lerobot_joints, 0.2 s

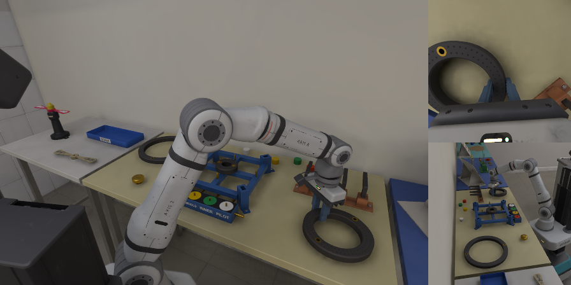R joints 63 24 92 2 64 -1, 310 -483 23, 2 2 -100, 89 46 3, 26. Torso joints 234. Base. Camera -313 -282 560, 88 17 -43, 17 -98 -4
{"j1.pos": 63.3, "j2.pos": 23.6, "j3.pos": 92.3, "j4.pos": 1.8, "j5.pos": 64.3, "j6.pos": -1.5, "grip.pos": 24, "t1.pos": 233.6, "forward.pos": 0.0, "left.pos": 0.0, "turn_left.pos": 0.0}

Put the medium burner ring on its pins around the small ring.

{"j1.pos": 62.5, "j2.pos": 23.0, "j3.pos": 91.9, "j4.pos": -0.4, "j5.pos": 65.2, "j6.pos": 0.2, "grip.pos": 12, "t1.pos": 234.0, "forward.pos": 0.1, "left.pos": 0.0, "turn_left.pos": 0.0}
